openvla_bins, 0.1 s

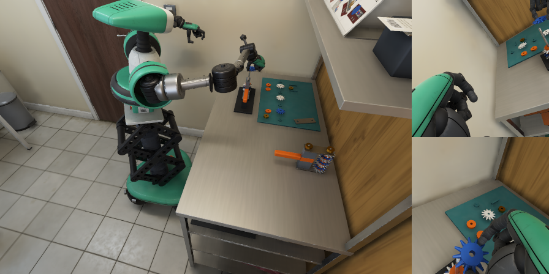R 281 -409 1274, -12 34 93, 96 -21 20, 27, tips 15 18 124, 15 73 125, 7 45 64, -10 43 56, -22 42 51. L -53 -631 1406, 33 66 68, -94 27 20, 34, tips 15 -13 110, 16 -81 111, 6 -43 74, -10 -40 66, -21 -39 60. Base. Camera 815, -1 -70 -71

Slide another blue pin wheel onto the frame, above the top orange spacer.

127 126 131 123 129 127 30 128 128 128 128 128 128 128 128 128 128 128 128 128 128 128 128 128 128 128 128 128 92 128 128 128 128 128 128 128 128 128 128 128 128 128 128 128 128 128 128
